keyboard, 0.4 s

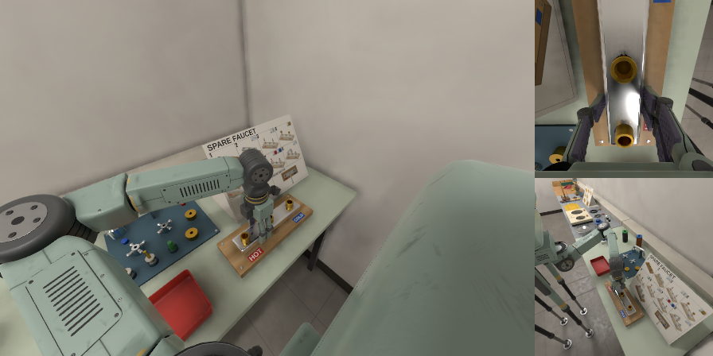R -30 490 342, 0 100 0, 67 0 -74, 55. Base. Camera 534, 0 63 78, 100 0 0

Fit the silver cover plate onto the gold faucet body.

> f2 k1 z16
